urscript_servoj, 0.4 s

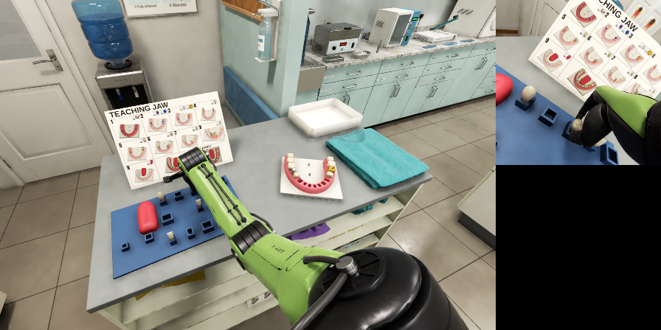R joints 36 11 70 -71 13, 673 -283 50, 0 -3 -100, 96 -29 0, 11, tips 15 29 125, 15 66 125, 6 44 74, -10 40 66. Torso joints 780. Base. Head -42 42. Camera 112 -56 662, 55 -50 -67, -67 -74 0
servoj([0.6316, 0.1997, 1.2223, -1.2312, 0.2218])
rq_move(225)
set_thumb([0.015, 0.029, 0.125])
set_index([0.015, 0.066, 0.125])
set_middle([0.006, 0.044, 0.074])
set_ring([-0.010, 0.040, 0.066])
set_torso([0.780])
set_base([0.000, 0.000, 0.0000])
set_head([-0.7317, 0.7324])

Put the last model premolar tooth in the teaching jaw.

servoj([0.6386, 0.2017, 1.2519, -1.2678, 0.2203])
rq_move(255)
set_thumb([0.016, 0.034, 0.124])
set_index([0.016, 0.061, 0.124])
set_middle([0.006, 0.044, 0.069])
set_ring([-0.010, 0.041, 0.061])
set_base([0.000, 0.000, 0.0002])
